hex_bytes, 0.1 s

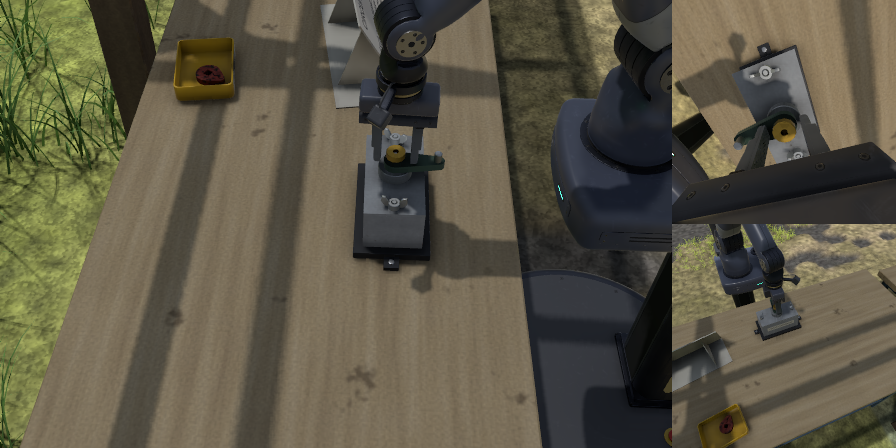R 82 823 870, 0 100 0, -99 0 11, 44. Base. Camera 958, -1 75 66, 100 1 0

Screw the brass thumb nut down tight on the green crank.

80080080080280153398F800800800
